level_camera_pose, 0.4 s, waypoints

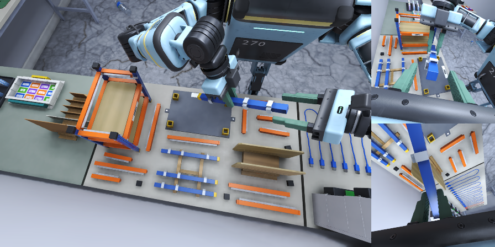R 117 463 241, 44 87 -24, 49 -1 87, 17. L 228 402 182, -76 50 42, 49 0 87, 62. Base. Camera 834, -4 94 34, 100 5 0
R529616310544587476549499587017 L557600295424550542549500587062 B500500500

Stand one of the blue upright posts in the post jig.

R529616310544587476549499587000 L556600296424550542548500588000
